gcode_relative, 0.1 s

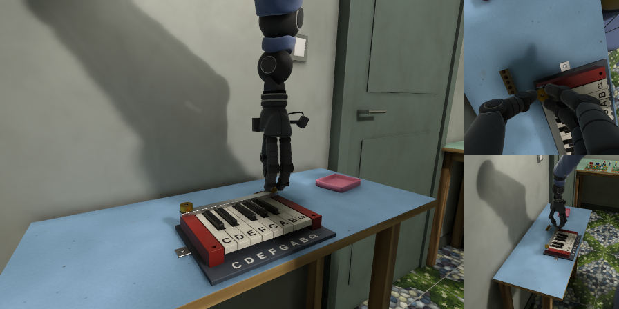R 332 -730 869, 0 0 -100, 21 98 0, 12, tips 0 -19 176, 15 15 177, -15 15 178. Base. Camera 608 -241 1047, -33 -92 -20, -94 34 -1

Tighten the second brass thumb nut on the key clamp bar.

G91 G1 X-1.4 Y0.7 Z0.0 A-0.1 B-0.1 C-10.4 S0.3
